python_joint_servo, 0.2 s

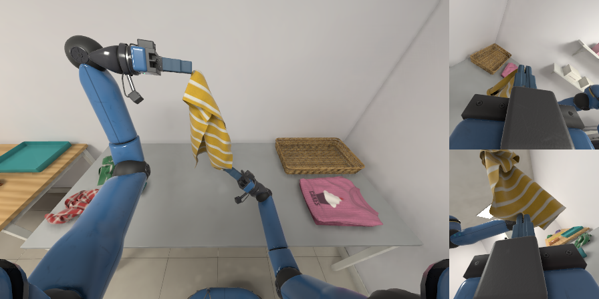R joints -5 9 87 130 -72 -66, 533 -16 1162, 19 75 63, 90 12 -41, 2. L joints 13 67 101 88 -99 8, 566 101 1543, 22 -96 -16, -91 -26 33, 2. Torso joints 717. Base. Head 0 42. Camera 114 0 1650, 74 0 -67, 0 -100 0
right.servo_j([-0.079, 0.152, 1.514, 2.264, -1.257, -1.145])
right.gripper.move(0.002)
left.servo_j([0.225, 1.176, 1.765, 1.539, -1.730, 0.139])
left.gripper.move(0.002)
torso.move(0.717)
base.move(0.000, 0.000, 0.000)
head.move(0.000, 0.734)

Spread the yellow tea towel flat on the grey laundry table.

right.servo_j([-0.036, 0.141, 1.604, 2.158, -1.225, -0.878])
right.gripper.move(0.000)
left.servo_j([0.251, 1.159, 1.759, 1.550, -1.738, 0.215])
left.gripper.move(0.000)
head.move(0.000, 0.736)
